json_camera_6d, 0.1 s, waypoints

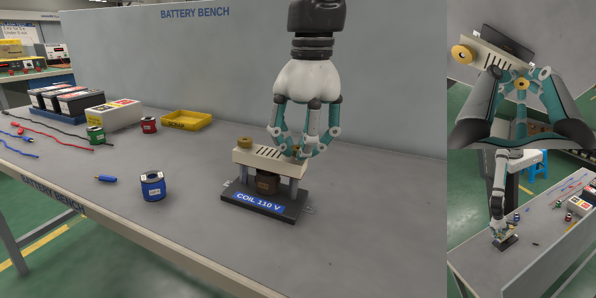R 132 -2 442, 1 91 42, 58 34 -74, 24, tips 0 -20 146, 18 -6 146, 11 16 146, -11 16 146, -18 -6 146. Base. Camera 1128, -1 -91 -42
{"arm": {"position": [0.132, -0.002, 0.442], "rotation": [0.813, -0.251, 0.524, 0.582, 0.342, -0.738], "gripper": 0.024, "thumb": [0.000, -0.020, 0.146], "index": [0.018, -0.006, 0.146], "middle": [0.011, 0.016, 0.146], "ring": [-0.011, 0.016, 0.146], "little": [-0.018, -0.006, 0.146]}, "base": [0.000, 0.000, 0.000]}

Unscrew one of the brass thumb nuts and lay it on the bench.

{"arm": {"position": [0.133, -0.005, 0.441], "rotation": [0.099, -0.420, 0.902, 0.995, 0.038, -0.091], "gripper": 0.009, "thumb": [0.000, -0.006, 0.138], "index": [0.000, -0.001, 0.135], "middle": [0.002, 0.000, 0.135], "ring": [0.000, 0.001, 0.135], "little": [0.001, 0.001, 0.134]}, "base": [0.000, 0.000, 0.000]}
